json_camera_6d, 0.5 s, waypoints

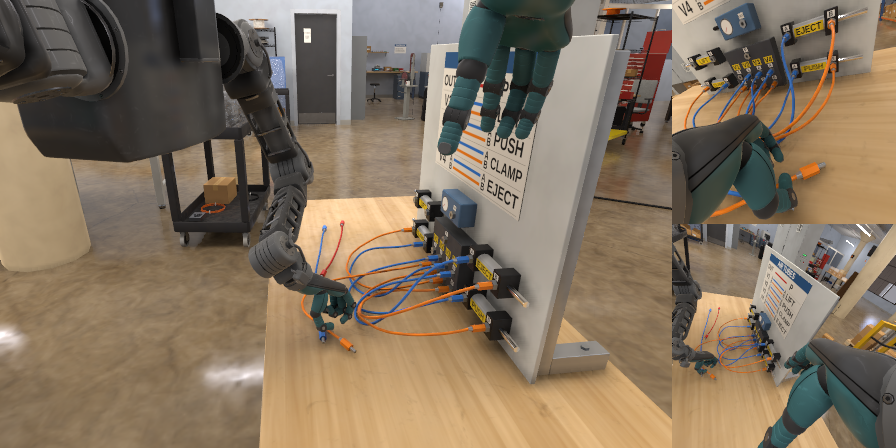R 123 -83 362, -15 87 47, 60 -31 74, 96, tips 15 -12 123, 21 106 124, 4 106 125, -13 107 122. L 3 223 879, 18 97 17, -77 25 -59, 8, tips 17 -30 106, 18 -64 107, 6 -43 74, -10 -40 66. Base. Camera 575, 0 -92 -38
{"right": {"position": [0.123, -0.083, 0.362], "rotation": [-0.790, -0.391, 0.472, 0.595, -0.305, 0.743], "gripper": 0.096, "thumb": [0.015, -0.012, 0.123], "index": [0.021, 0.106, 0.124], "middle": [0.004, 0.106, 0.125], "ring": [-0.013, 0.107, 0.122]}, "left": {"position": [0.003, 0.223, 0.879], "rotation": [0.618, 0.028, -0.786, -0.766, 0.247, -0.594], "gripper": 0.008, "thumb": [0.017, -0.030, 0.106], "index": [0.018, -0.064, 0.107], "middle": [0.006, -0.043, 0.074], "ring": [-0.010, -0.040, 0.066]}, "base": [0.000, 0.000, 0.000]}

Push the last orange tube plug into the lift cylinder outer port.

{"right": {"position": [0.123, -0.083, 0.362], "rotation": [-0.790, -0.391, 0.472, 0.595, -0.306, 0.743], "gripper": 0.096, "thumb": [0.015, -0.012, 0.123], "index": [0.021, 0.106, 0.124], "middle": [0.004, 0.106, 0.125], "ring": [-0.013, 0.107, 0.122]}, "left": {"position": [0.016, 0.252, 0.870], "rotation": [0.645, 0.020, -0.764, -0.742, 0.258, -0.619], "gripper": 0.008, "thumb": [0.017, -0.030, 0.106], "index": [0.018, -0.064, 0.107], "middle": [0.006, -0.044, 0.074], "ring": [-0.010, -0.040, 0.066]}, "base": [0.000, 0.000, 0.000]}
